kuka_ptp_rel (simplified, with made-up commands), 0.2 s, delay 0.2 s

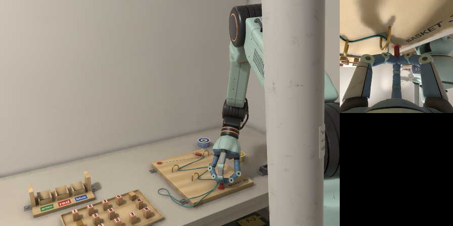R joints 40 52 95 23 68 129, 313 -193 45, -26 61 -75, -94 1 33, 0, tips 0 -6 133, 6 5 133, -4 3 134. Torso joints 285. Base. Camera -174 483 548, 69 -65 -31, -69 -72 -2

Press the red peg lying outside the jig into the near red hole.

PTP_REL {A1 0.03, A2 0.05, A3 -0.20, A4 -0.05, A5 0.15, A6 0.06}
SET_thumb({thumb_x 0.0, thumb_y -1.8, thumb_z 1.6})
SET_index({index_x 2.4, index_y 1.2, index_z 1.8})
SET_middle({middle_x -2.8, middle_y 1.4, middle_z 1.7})
